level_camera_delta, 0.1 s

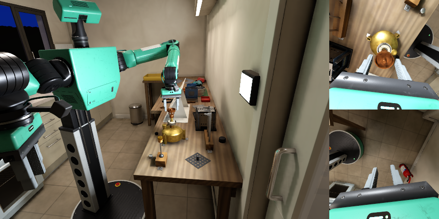R -282 241 277, 0 100 -1, 28 0 -96, 34. L 23 359 940, -1 100 0, -99 -1 -11, 60. Base. Camera 566, -2 36 93, 100 5 0

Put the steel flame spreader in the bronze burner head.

R500500500 L497478496500499500500 B500500500
